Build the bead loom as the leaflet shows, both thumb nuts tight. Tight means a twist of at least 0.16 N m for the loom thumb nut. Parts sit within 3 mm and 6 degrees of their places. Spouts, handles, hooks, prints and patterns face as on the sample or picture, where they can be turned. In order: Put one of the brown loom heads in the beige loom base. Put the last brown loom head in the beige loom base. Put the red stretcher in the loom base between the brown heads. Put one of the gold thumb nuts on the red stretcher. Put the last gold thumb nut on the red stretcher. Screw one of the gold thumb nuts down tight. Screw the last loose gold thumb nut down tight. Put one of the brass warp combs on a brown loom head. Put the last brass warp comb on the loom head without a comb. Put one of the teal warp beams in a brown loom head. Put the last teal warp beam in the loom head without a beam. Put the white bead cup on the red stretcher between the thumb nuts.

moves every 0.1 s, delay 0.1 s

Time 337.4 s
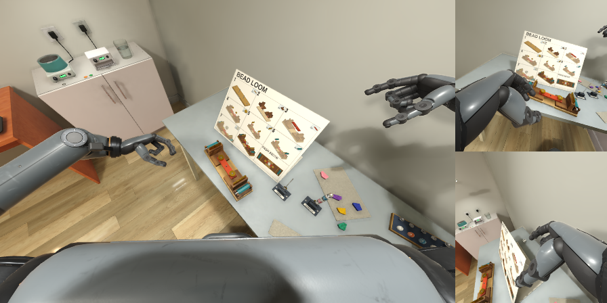C557 R595565322425565510513500599058t516496624i528597625m506544575r487540566e619578213 L446614320570566471460502408034t517479623i526428624m506428624r487459567e373570228

hold
R501501500
R500501500
hold
Lt500502501i500497501m500501499
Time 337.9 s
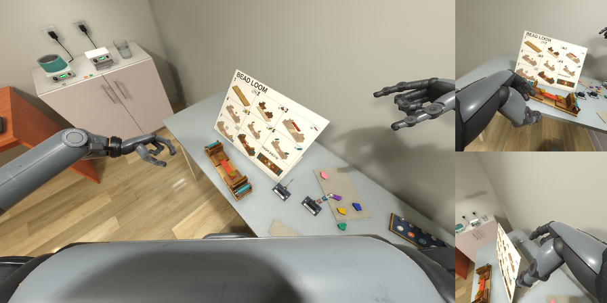C557 R597566321424564511514500599058t516496624i528597625m506544575r487540566e618579212 L446614320570566471460502408034t517479623i526428624m506428624r487459567e373570228

Lt500510502i501488503m500513492
Lt500522501i502479502m500524476
Lt500528498i502476499m500522463
Lt500523497i502480497m500514466
Lt500514497m500505479
Lm500502492
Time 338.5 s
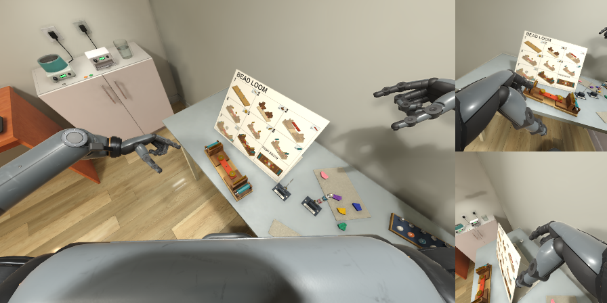C557 R597566321424564511514500599058t516496624i528597625m506544575r487540566e618579213 L446614320570566471460502408064t517507623i528399625m506455587r487459567e373570228

Lm500500495
Lm500500496
hold
hold
hold
